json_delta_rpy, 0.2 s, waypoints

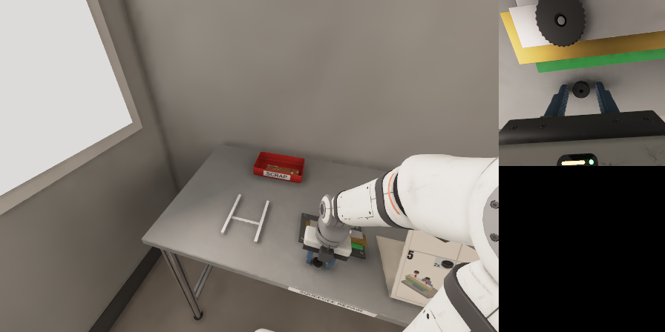R 342 42 16, -1 0 -100, -9 -100 0, 44. Camera 8 170 590, 78 18 -60, 23 -97 0

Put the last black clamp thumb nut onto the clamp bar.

{"arm": {"position": {"x": 0.2, "y": 0.0, "z": 0.2}, "rotation": {"roll": -0.2, "pitch": 0.0, "yaw": -0.2}, "grip": 0.18}}
